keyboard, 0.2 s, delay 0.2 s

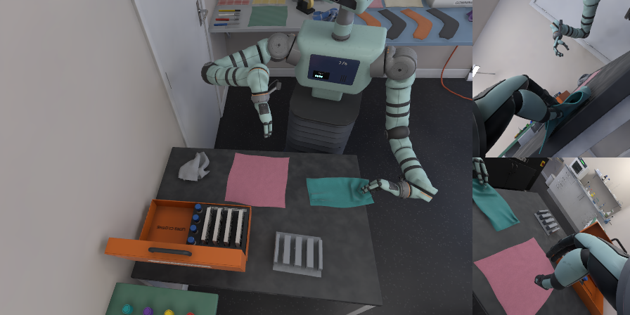R 54 787 703, 0 100 0, 12 0 -99, 36, tips 13 15 104, 18 63 105, 4 64 105. L 433 983 532, -78 62 7, 61 79 -5, 0, tips 13 -30 106, 18 -41 105, 2 -38 105. Base. Camera 1010, -6 80 59, 100 8 0

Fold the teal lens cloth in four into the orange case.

L> f1
